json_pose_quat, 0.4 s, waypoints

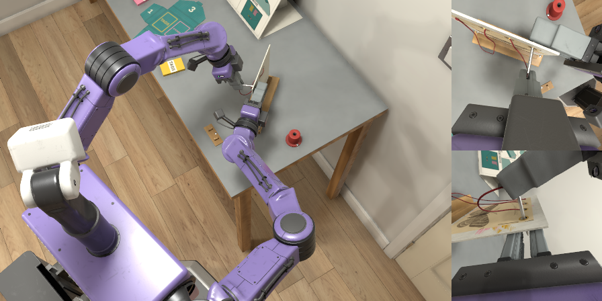R 658 131 1000, 91 42 -1, 1 0 100, 16. L 621 193 1001, 20 -28 -94, -81 -58 0, 4. Base. Camera 69 -381 2162, 29 34 -89, 71 -71 -4
{"right": {"position": [0.658, 0.131, 1.000], "rotation": [0.377, 0.382, 0.597, 0.596], "gripper": 0.016}, "left": {"position": [0.621, 0.193, 1.001], "rotation": [0.081, 0.876, -0.450, 0.154], "gripper": 0.004}, "base": [0.000, 0.000, 0.000]}

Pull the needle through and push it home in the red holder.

{"right": {"position": [0.659, 0.130, 1.001], "rotation": [0.375, 0.385, 0.595, 0.598]}, "left": {"position": [0.637, 0.171, 1.001], "rotation": [0.082, 0.874, -0.454, 0.155], "gripper": 0.000}, "base": [0.001, 0.000, 0.001]}
